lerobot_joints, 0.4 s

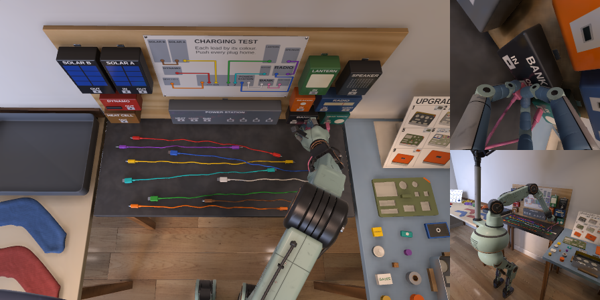R joints 25 54 83 -60 -29 101, 692 -227 838, 80 7 -60, 38 -83 40, 5, tips 0 -16 146, 0 0 137, -13 8 145. Torso joints 263. Base. Camera 172 38 1877, 35 3 -94, 10 -100 1
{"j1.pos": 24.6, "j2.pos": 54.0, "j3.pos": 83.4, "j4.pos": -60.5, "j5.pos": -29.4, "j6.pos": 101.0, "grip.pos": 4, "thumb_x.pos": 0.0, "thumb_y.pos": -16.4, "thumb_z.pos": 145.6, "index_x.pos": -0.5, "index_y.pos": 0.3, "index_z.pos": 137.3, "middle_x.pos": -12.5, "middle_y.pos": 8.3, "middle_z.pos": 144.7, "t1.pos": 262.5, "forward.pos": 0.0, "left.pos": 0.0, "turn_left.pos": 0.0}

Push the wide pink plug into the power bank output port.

{"j1.pos": 23.9, "j2.pos": 54.1, "j3.pos": 82.1, "j4.pos": -62.6, "j5.pos": -27.0, "j6.pos": 104.2, "grip.pos": 0, "thumb_x.pos": -1.0, "thumb_y.pos": 1.4, "thumb_z.pos": 136.6, "index_x.pos": -4.6, "index_y.pos": -1.9, "index_z.pos": 135.3, "middle_x.pos": 7.4, "middle_y.pos": -6.9, "middle_z.pos": 130.7, "t1.pos": 262.6, "forward.pos": 0.0, "left.pos": -0.1, "turn_left.pos": 0.0}
